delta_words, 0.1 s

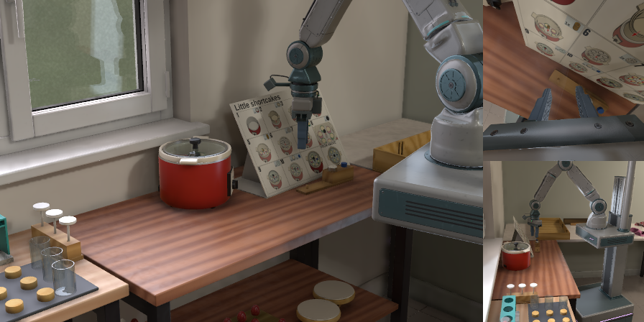R 152 534 1820, 0 100 0, 18 0 98, 39. Base. Camera 1343, 0 31 95, 100 1 0

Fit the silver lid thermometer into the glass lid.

R right 47 down 30 away 23 tipaway 0 B500500500
